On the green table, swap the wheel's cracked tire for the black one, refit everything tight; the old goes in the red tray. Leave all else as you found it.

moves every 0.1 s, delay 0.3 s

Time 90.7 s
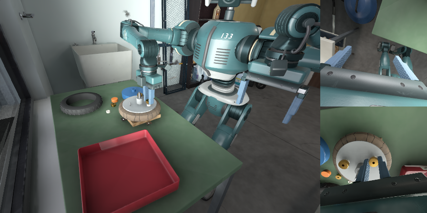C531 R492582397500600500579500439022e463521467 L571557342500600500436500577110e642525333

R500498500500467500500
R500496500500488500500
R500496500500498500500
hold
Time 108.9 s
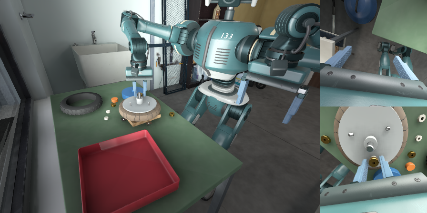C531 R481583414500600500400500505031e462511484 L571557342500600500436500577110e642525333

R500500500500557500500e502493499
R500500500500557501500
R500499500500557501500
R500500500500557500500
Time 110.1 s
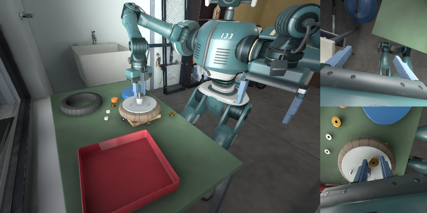C531 R481583414500600500582500557031e465502482 L571557342500600500436500577110e642525333

R500500500500500500493
hold
R500500500500500500493
R500500500500500500493
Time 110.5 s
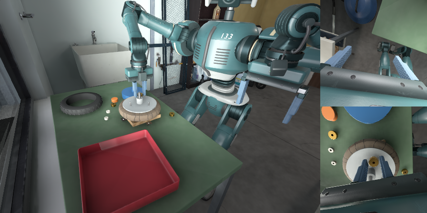C531 R481583414500600500588500547027e465501482 L571557342500600500436500577110e642525333

hold
R500500500500500500493
R500500500500500500504
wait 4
R500500500500477500500
R500500500500453500500
R500500500500444499500
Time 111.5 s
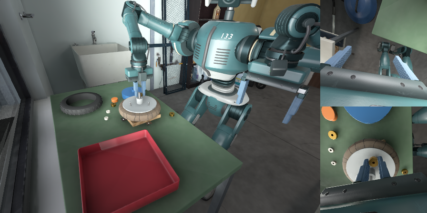C531 R481583414500600500588500547022e465501482 L571557342500600500436500577110e642525333

R500500500500444499500
R500500500500443499500e498505501
R500500500500443500500
R500500500500444500500
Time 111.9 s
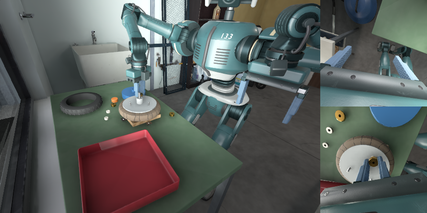C531 R481583414500600500542500591022e463505483 L571557342500600500436500577110e642525333

R500500500500443500500
R500500500500443500500
R500500500501443499500
R501500500501443499500e499504500
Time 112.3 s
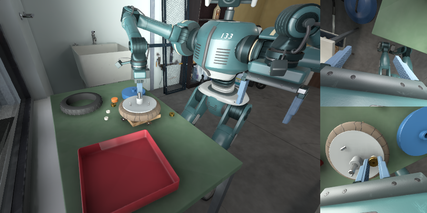C531 R480583414500600500461500592022e463508484 L571557342500600500436500577110e642525333

R500500500500444500500
R500500500500443500500
R500500500500444499500
R500500500500444499500e499504501
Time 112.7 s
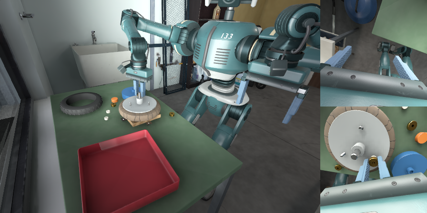C531 R480583414500600500405500532022e462510484 L571557342500600500436500577110e642525333

R501500500500443499500
R501500500500443499500
R501500500500444499500
R500500500501443499500e499503500
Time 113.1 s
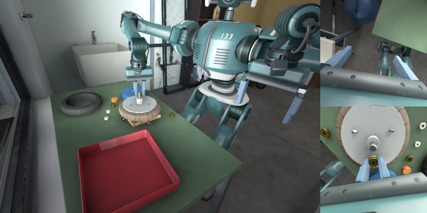C531 R480583414500600500412500452022e461513485 L571557342500600500436500577110e642525333

R500500500501443499500
R500500500501443499500
R500500500500443500500e499504501
R500500500500444500500
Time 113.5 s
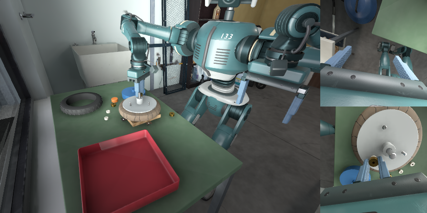C531 R480583414500600500477500403022e461515485 L571557342500600500436500577110e642525333

R501500500501443500500
R500500500501443500500e500502498
R500500500500443499500
R500500500500444500500
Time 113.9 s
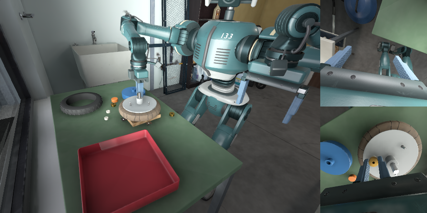C531 R480583414500600500557500418022e460517485 L571557342500600500436500577110e642525333

R500500500500447500510
R500500500501467500508
R500500500501487500500
R500500500500498500500
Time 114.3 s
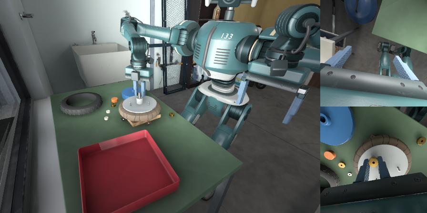C531 R480583414500600500599500486023e460519485 L571557342500600500436500577110e642525333

R500500500500504500500e500496502
R500500500500524500500e501494499
R500500500500545500500
R500500500500555500500
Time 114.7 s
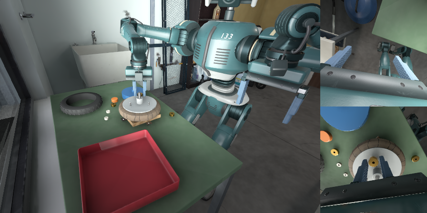C531 R480583414500600500600500506030e460518485 L571557342500600500436500577110e642525333

R500500500500556501500
R500500500500556501500e501495499
R500500500499556500500
R500500500499557500500
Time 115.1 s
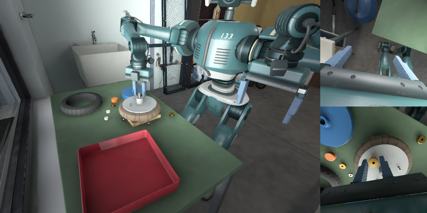C531 R480583414500600500584500445030e460517485 L571557342500600500436500577110e642525333

R500500500500557500500e501495499
R500500500500556500500
R500500500500557501500
R500500500500557501500
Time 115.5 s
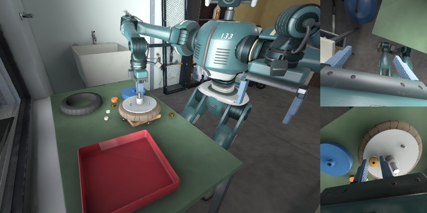C531 R480583414500600500516500401030e461515485 L571557342500600500436500577110e642525333

R500500500500557500500e502493498
R500500500500556500500
R500500500500556500500
R500500500500557500500
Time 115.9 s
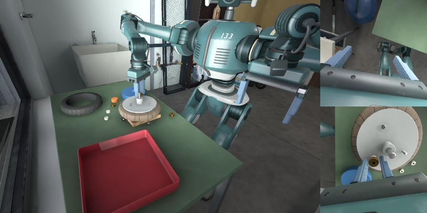C531 R480583414500600500437500422030e461513485 L571557342500600500436500577110e642525333

R500500500500557501500e502493498
R500500500500556501500
R500500500500556500500
R500500500500557500500e502493499
